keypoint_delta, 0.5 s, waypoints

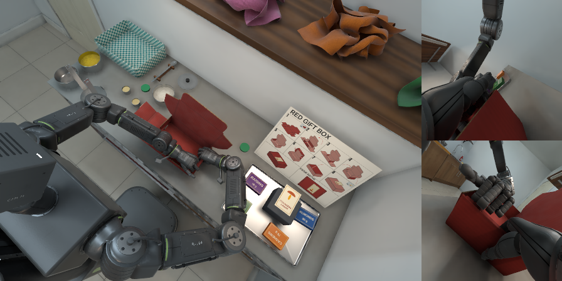R 34 941 317, -32 93 20, -79 -37 48, 5, tips 13 27 107, 23 46 107, 4 45 106, -10 63 101, -25 64 92. L 3 916 250, 45 85 -27, -71 53 46, 0, tips 45 -84 66, 19 -39 47, 4 -45 56, -10 -36 40, -25 -38 44. Base. Camera 967, 8 91 41, 100 -8 0

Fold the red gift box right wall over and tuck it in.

R491505506521507486509507494t500496499i502506501m500505500r500505500l500505500 L460445535495503505496504507t500500500i500498499m500501495r500499499l500500500
